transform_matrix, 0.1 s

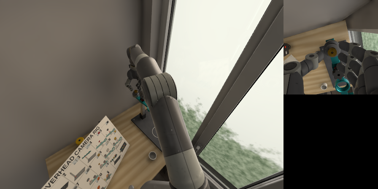R 726 259 295, 9 5 -99, 44 -90 0, 34, tips 0 -29 176, 30 27 178, 0 28 178, -30 27 178. Base. Camera 24 162 830, 76 5 -65, 7 -100 0
matrix: 0.892 0.442 0.092 0.726 0.439 -0.897 0.045 0.259 0.103 0.000 -0.995 0.295; gripper: 0.034; thumb: 0.000 -0.029 0.176; index: 0.030 0.027 0.178; middle: 0.000 0.028 0.178; ring: -0.030 0.027 0.178
base: 0.000 0.000 0.000

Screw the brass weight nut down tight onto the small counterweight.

matrix: 0.637 0.768 0.071 0.725 0.763 -0.641 0.084 0.258 0.110 0.001 -0.994 0.296; thumb: 0.000 -0.030 0.176
